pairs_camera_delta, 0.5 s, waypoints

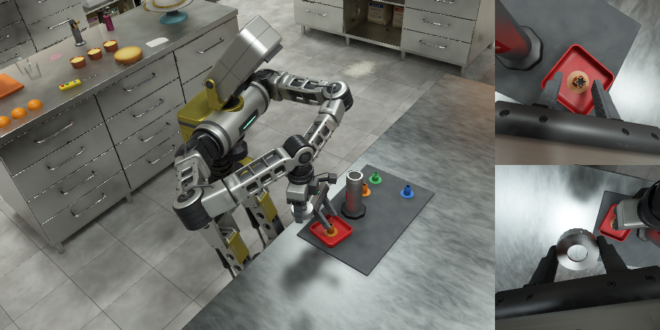R 148 122 1264, 12 76 64, 32 -64 70, 58. L 254 167 1447, 55 76 35, -45 62 -65, 46. Base. Camera 1157, -12 -75 -65

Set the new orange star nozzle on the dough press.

R: position x=+0 y=+0 z=+0 grip=-10 | L: position x=+4 y=-78 z=+62 rotation rx=+1.5 ry=+9.6 rz=+8.5 | base forward=+0 left=+0 turn_left=+0.0
